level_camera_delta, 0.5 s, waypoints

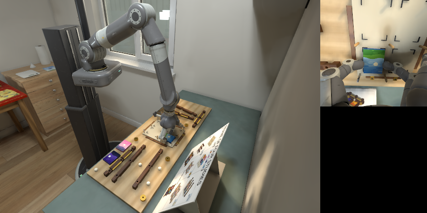R 54 690 740, 0 100 1, 54 -1 84, 46, tips 0 -37 159, 30 126 155, 0 33 160, -30 126 156. Base. Camera 729, 0 54 84, 100 -1 0

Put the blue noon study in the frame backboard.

R500496500500500500507t500496507i500500500m500505505r500500500 B500500500
